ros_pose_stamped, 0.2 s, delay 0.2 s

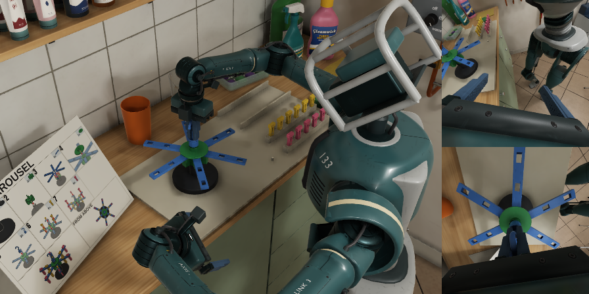R 494 -195 183, 0 0 -100, -95 30 0, 7. L 347 173 185, -37 -71 -60, -65 66 -38, 110. Base. Camera 138 927 1091, 19 -75 -63, -97 -24 0
right_pose: {position: {x: 0.4941, y: -0.1953, z: 0.1825}, orientation: {x: -0.593, y: 0.805, z: 0.001, w: 0.001}}
right_gripper: {position: 0.0073}
left_pose: {position: {x: 0.3475, y: 0.1734, z: 0.1847}, orientation: {x: 0.264, y: -0.853, z: 0.320, w: 0.316}}
left_gripper: {position: 0.1100}
base: {forward: 0.0000, left: 0.0000, turn_left: 0.000}

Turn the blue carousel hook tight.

right_pose: {position: {x: 0.4952, y: -0.1951, z: 0.1816}, orientation: {x: -0.688, y: 0.726, z: 0.002, w: 0.000}}
right_gripper: {position: 0.0473}
left_pose: {position: {x: 0.3479, y: 0.1735, z: 0.1846}, orientation: {x: 0.264, y: -0.853, z: 0.320, w: 0.316}}
